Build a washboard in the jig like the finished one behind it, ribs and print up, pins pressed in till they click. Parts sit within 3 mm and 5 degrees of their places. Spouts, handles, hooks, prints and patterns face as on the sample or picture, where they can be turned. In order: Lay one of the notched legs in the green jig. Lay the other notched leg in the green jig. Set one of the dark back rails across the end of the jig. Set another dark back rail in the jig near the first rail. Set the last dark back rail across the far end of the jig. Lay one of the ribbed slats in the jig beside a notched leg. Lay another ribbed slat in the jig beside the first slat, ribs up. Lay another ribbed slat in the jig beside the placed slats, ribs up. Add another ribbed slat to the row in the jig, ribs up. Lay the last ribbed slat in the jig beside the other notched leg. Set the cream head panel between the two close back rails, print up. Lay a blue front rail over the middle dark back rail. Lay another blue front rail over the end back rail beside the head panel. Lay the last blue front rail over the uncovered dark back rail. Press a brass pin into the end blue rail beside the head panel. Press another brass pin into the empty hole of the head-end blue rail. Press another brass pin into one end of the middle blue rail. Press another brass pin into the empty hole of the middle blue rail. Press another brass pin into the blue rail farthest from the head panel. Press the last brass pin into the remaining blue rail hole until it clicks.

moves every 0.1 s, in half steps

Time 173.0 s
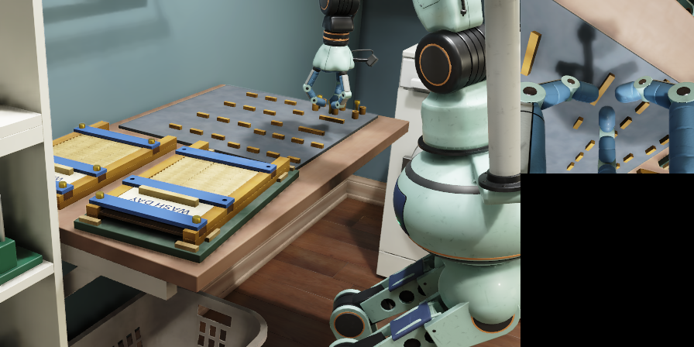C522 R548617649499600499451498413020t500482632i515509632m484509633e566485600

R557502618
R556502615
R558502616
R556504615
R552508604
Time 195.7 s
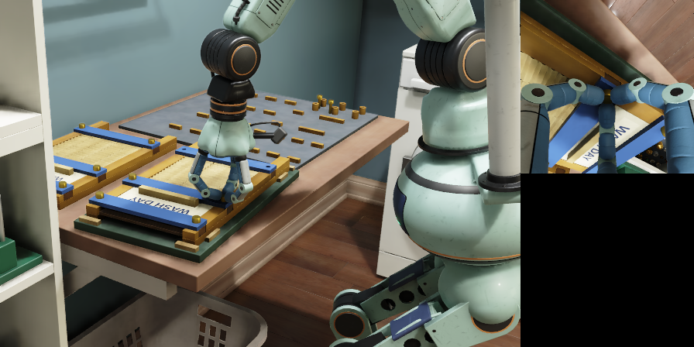C522 R490623522499600500467500406010t500487632i512506632m489506632e540498555

R500498500t500496500
R500488500
R501478506t500496500i502502500m497502500
R511476530
R522478556
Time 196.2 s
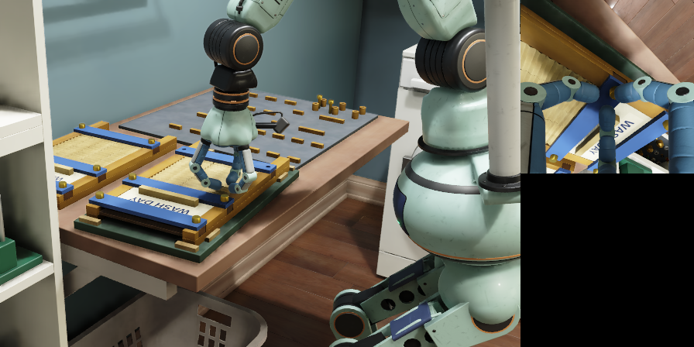C522 R492619526499600500467500406019t500482632i515509632m485509633e543495557

R530484587
R538492610i501500500
R543496617501500498500
R543498617
R543500620
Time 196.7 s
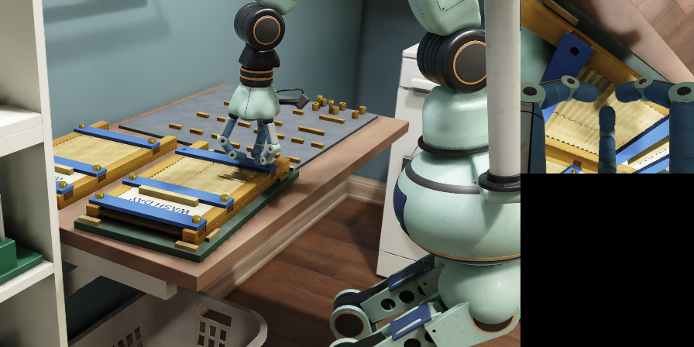C522 R503617556499600500467499406021t500481633i516509632m484509633e553487570

R543500620
R545500621
R541500619
R542500622
R542500622
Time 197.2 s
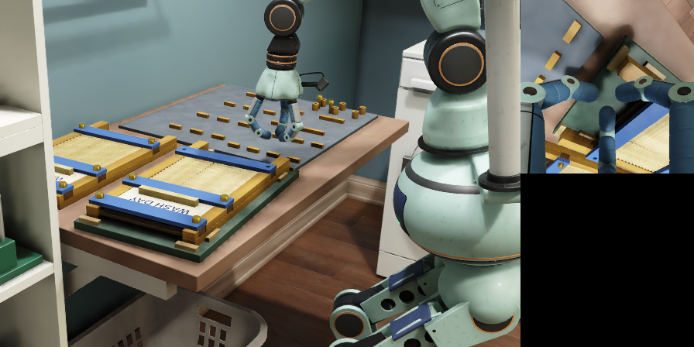C522 R515618588499600499467499406021t500481633i516509632m484509633e562483580

R543500620
R545500621
R543500620
R544500623502500497500
R544500623
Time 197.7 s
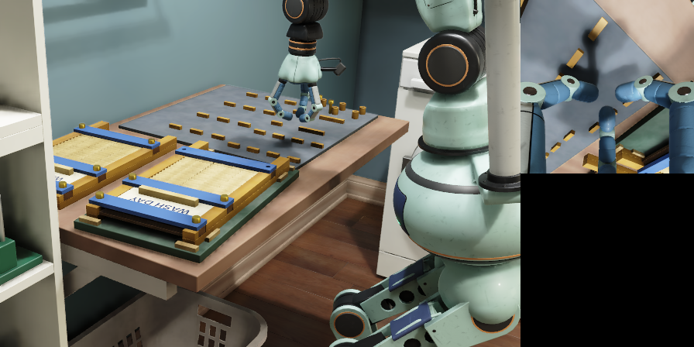C522 R526617618499600499467499406021t500481633i516509632m484509633e564483588

R542500622
R544502623
R543502620
R543502620
R544500623
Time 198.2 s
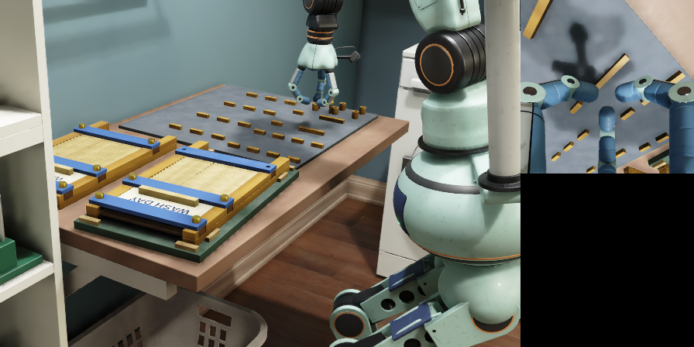C522 R539617653499600499467499406021t500481633i516509632m484509633e562487602

R542502622501500498500
R542502622
R540506613
R538510607
R530518587
